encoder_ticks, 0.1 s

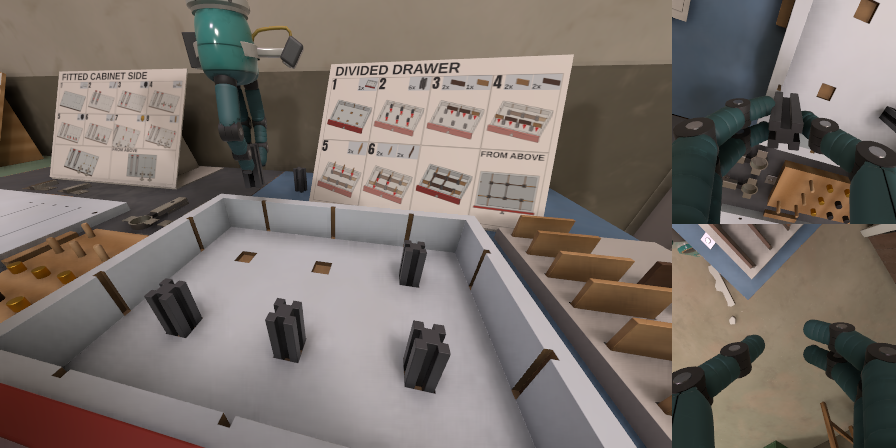R joints 105 97 -78 111 110 -95 56, 389 -369 233, 0 -1 -100, 95 -31 0, 30, tips 0 -24 146, 12 23 146, -12 23 147. L joints 91 93 -80 123 -81 79 -92, 378 322 113, 1 0 -100, -79 -62 -1, 15, tips 0 17 145, 12 -15 146, -12 -16 146. Torso joints 472. Base. Head 34 30. Camera 183 50 189, 72 48 -50, 55 -83 0
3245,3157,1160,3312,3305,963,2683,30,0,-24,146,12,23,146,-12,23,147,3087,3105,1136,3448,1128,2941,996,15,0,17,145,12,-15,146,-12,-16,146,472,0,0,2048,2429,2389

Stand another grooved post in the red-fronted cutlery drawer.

3245,3156,1160,3312,3305,963,2684,30,0,-24,146,12,23,146,-12,23,147,3070,3118,1141,3539,1108,2922,1030,0,0,-5,135,12,2,139,-12,2,140,472,0,0,2048,2429,2389
